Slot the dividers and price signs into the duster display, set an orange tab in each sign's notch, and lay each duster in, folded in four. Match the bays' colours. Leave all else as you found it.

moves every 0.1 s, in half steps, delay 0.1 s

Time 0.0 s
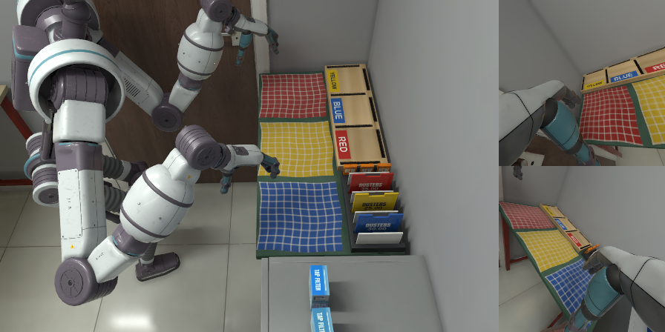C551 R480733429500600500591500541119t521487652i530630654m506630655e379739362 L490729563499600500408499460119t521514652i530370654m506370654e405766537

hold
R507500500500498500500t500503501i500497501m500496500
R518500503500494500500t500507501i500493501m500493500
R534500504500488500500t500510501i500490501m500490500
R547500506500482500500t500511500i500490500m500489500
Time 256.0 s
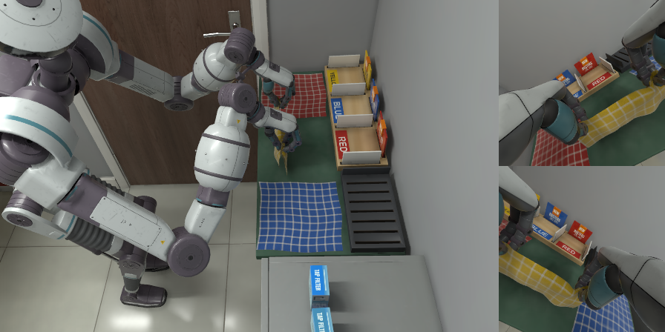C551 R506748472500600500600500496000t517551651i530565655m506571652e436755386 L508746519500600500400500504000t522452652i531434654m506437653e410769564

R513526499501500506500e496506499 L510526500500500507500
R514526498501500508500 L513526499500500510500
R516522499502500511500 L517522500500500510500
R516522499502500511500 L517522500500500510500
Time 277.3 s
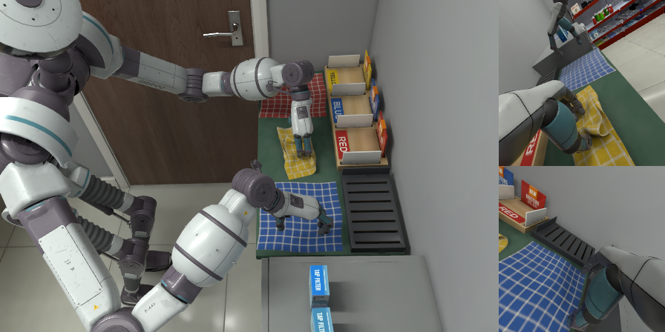C551 R516757403500600500600500496090t522502653i530613655m506613654e411730323 L523773493500600499484501599043t521476654i529407655m506417655e428758562

Lt500497499i500504500m500503499
L500508500t501488497i500513499m500508498
L500506500t502480494i500519497m500511496
Lt502479494i500518496m500510496
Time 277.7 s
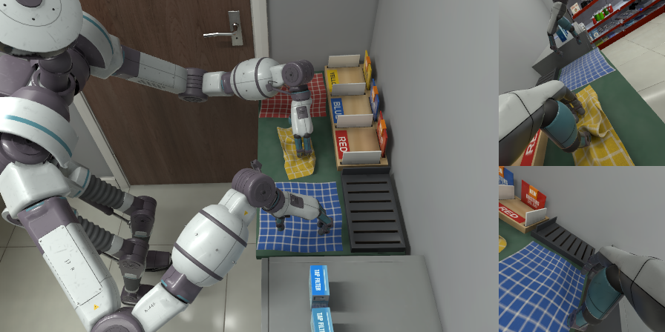C551 R516757403500600500600500496090t522502653i530613655m506613654e411730323 L523773493500600499485501599030t522466652i529411655m506421654e428758562

L500506503t501485496i500513497m500507498
Lt500492498m500505499
L500504500i500504500m500505500
Lt500499500
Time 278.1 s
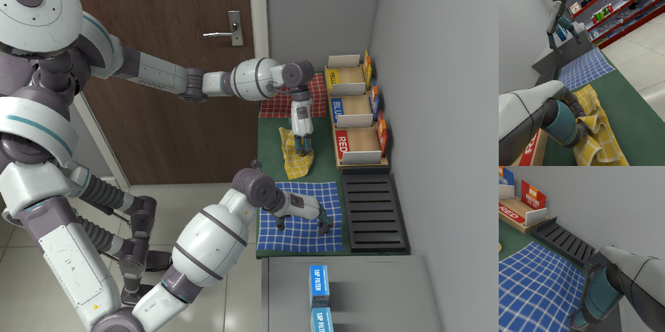C551 R516757403500600500600500496090t522502653i530613655m506613654e411730323 L523774494500600500484500599001t523450648i529426651m506430651e428758562

Lt499502502i500500501m500502501
Lt499504502i500499501
Lt499506503i500498502m500501501
Lm500501501
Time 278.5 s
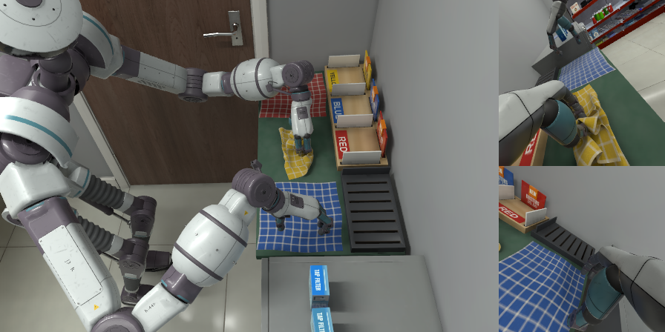C551 R516757403500600500600500496090t522502653i530613655m506613654e411730323 L523774494500600500484500599003t523453650i529427652m506432653e428758562

Lt499504502i501497502
Lm500502501
hold
hold
Li500498501
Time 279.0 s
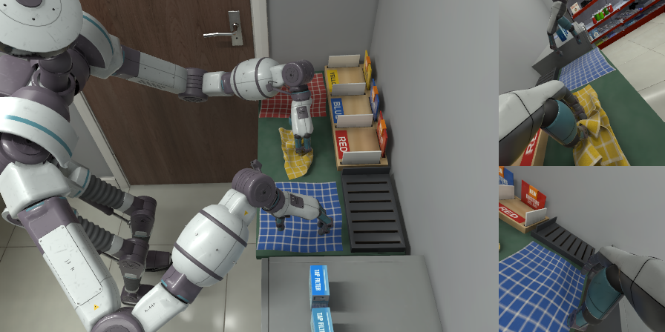C551 R516757403500600500600500496090t522502653i530613655m506613654e411730323 L523774494500600500484500599006t522457652i530427653m506433654e428758562

Lm500501500
Lt500507502i500492502m500494502
Lt499524503i500475503m500477503
Lt500540501i500461502m500461502
Lt500539500i500464501m500459500
Lt500532497i500465497m500467498
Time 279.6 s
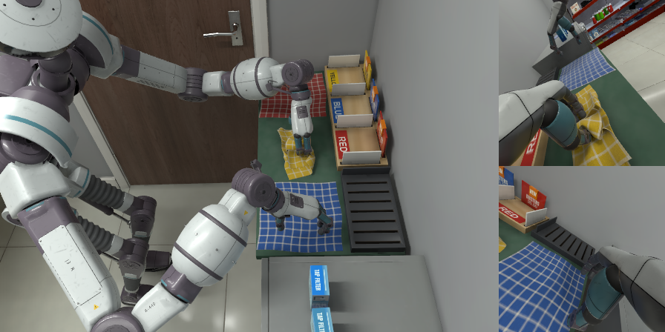C551 R516756403500600500600500496090t522502653i530613655m506613654e411730323 L523773494500600500484500599043t521476655i530411656m506415656e428757563

Lt500512498i501474496m500471496
Li501480496m501479496
L500506497i500497499m500482497
R500500500 L500504497t500501500i500508502
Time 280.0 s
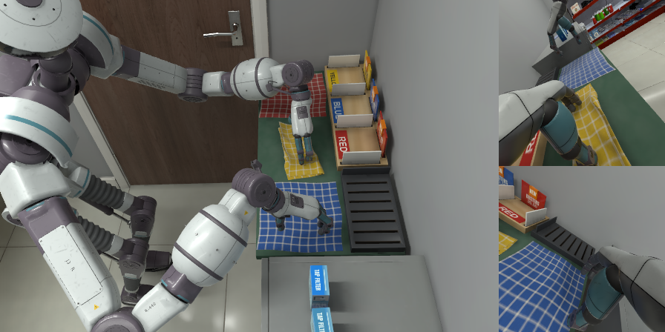C551 R516757403500600500600500496090t522502653i530613655m506613654e411730323 L523774494500600500484501599104t521502653i530373652m506382653e427758563

Lt500501500i500510502m500496500
L500502500i500508502m500502502
Lt500496501m500505503
Lt500491501i500507501m500507502
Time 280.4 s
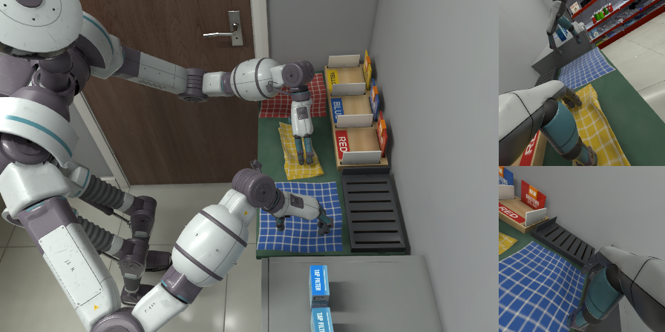C551 R516757403500600500600500496090t522502653i530613655m506613654e411730323 L523774493500600500484500599108t521503653i530379654m506371652e428758562

Lt501488501i500508501m500508502
Lt501486501i500509501m500509501
Lm500508501
Lt500496500i500504500
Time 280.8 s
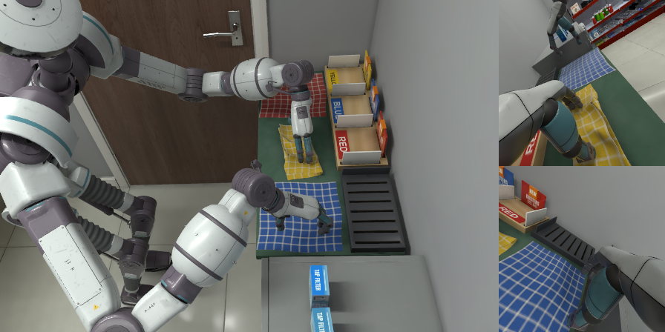C551 R516756403500600500600500496090t522502653i530613655m506613654e411730323 L523773493500600499484501599091t522493654i530386655m506376654e428758562

Lt500499500i500502500
Lt500501500i500501500
L500504500
Lt500502500i500499500
hold
Lm500502500
Lt500502499
hold
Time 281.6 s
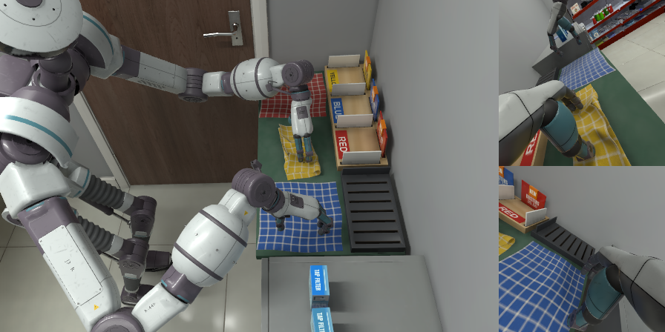C551 R516757403500600500600500496090t522502653i530613655m506613654e411730323 L523773493500600499484501599087t521492654i530389655m506381654e428758562

hold
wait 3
L501504498
L501504496
L502504494
